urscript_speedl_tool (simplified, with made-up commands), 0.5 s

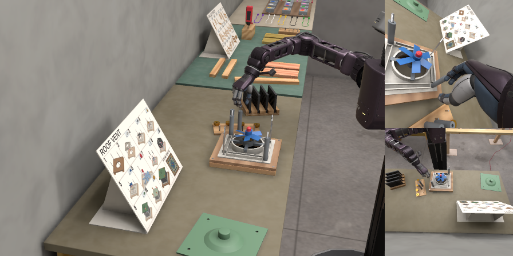R 220 776 1888, 1 100 1, -78 1 -63, 30, tips 13 18 105, 20 60 106, 5 60 105, -8 34 56, -18 33 50. Base. Camera 951, 1 43 90, 100 -2 0

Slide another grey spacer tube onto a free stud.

speedl(in_tool([-0.159, -0.058, 0.106, -0.03, 0.02, 0.00]), a=5)
rq_move(160)
set_thumb([0.000, 0.000, 0.000])
set_index([0.000, 0.000, 0.000])
set_middle([0.000, 0.000, 0.000])
set_ring([0.000, 0.000, 0.000])
set_little([0.000, 0.000, 0.000])
set_base([0.000, 0.000, 0.000])
